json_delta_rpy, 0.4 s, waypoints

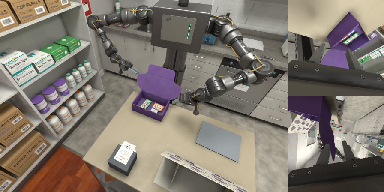R 275 -240 155, 22 95 -24, -90 10 -43, 35. L 467 131 144, -20 -58 -79, 42 -78 46, 59. Base. Camera 1163 140 895, -65 -23 -72, -34 94 1

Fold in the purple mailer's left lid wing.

{"right": {"position": {"x": 0.7, "y": -0.9, "z": -0.4}}, "left": {"position": {"x": -58.2, "y": 42.6, "z": 40.0}, "rotation": {"roll": -14.0, "pitch": 14.0, "yaw": 15.5}}, "base": {"forward": 0.7, "left": 0.0, "turn_left": 0.0}}
